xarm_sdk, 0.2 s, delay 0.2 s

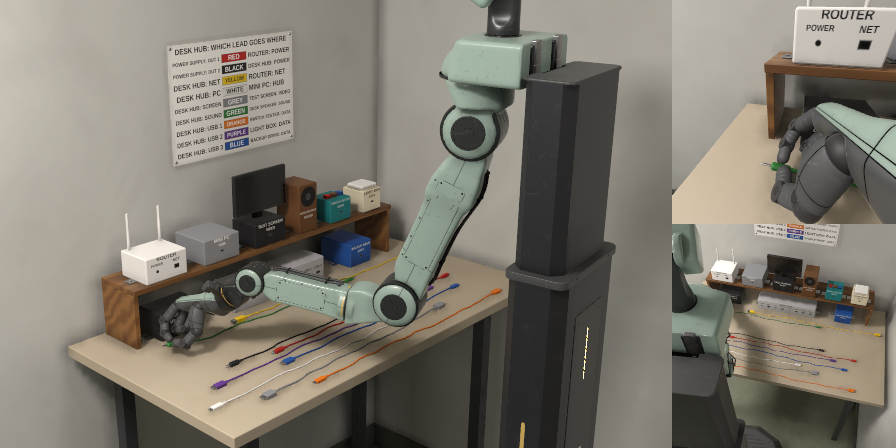R 713 240 804, 20 53 -83, 96 -26 7, 0, tips 22 43 129, 29 65 131, 8 54 75, -14 52 68. Base. Camera -765 1601 1760, 56 -76 -32, -80 -59 0
arm.set_servo_cartesian([713.4, 240.0, 803.8, 175.4, -33.9, 77.8])
arm.set_gripper_position(0)
arm.move_thumb(21.6, 42.6, 128.7)
arm.move_index(29.4, 64.5, 131.1)
arm.move_middle(8.1, 54.1, 75.4)
arm.move_ring(-13.6, 51.9, 67.6)
base.move(0.0, 0.0, 0.0)

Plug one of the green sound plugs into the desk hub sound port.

arm.set_servo_cartesian([704.4, 191.1, 847.6, 175.7, -33.5, 63.1])
arm.move_thumb(26.2, 58.6, 119.7)
arm.move_index(27.9, 50.6, 121.2)
arm.move_middle(8.1, 54.3, 75.4)
arm.move_ring(-13.6, 51.2, 67.6)
